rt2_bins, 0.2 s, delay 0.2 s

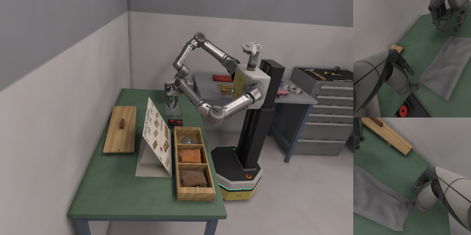R 650 -128 88, 0 0 -100, 100 0 0, 16, tips 15 28 134, 17 73 135, 7 47 80, -11 43 71. L 650 78 92, 0 0 -100, -89 45 0, 14, tips 15 -29 134, 16 -72 135, 7 -47 80, -11 -43 71. Base. Camera 828 1554 866, -13 -85 -51, -99 11 7

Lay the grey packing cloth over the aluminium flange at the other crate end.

0 128 128 129 128 128 128 215 128 128 128 128 128 128 128 128 128 128 128 128 128 128 128 128 128 128 221 128 128 128 128 128 128 128 128 128 128 128 128 128 128 128
